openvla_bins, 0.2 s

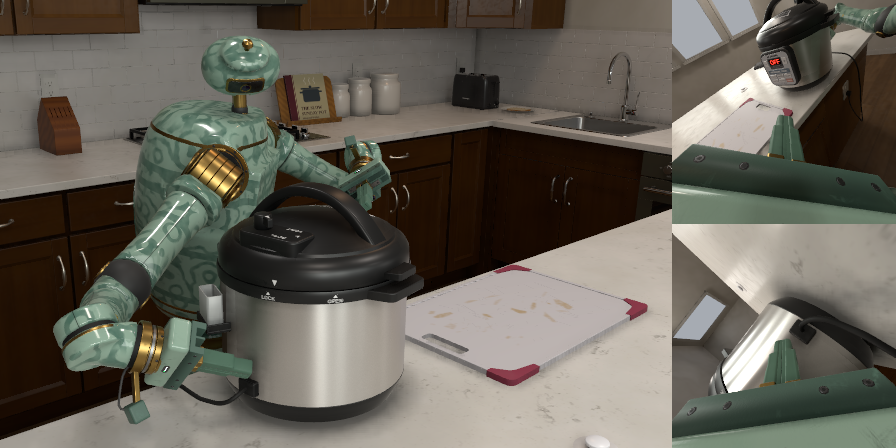R -130 200 1030, 88 27 38, -46 57 68, 0. L 62 -42 1558, 0 54 -84, -82 47 31, 0. Camera 1492, 1 -96 -28

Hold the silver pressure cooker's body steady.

133 125 131 128 128 128 12 129 128 130 128 128 128 1
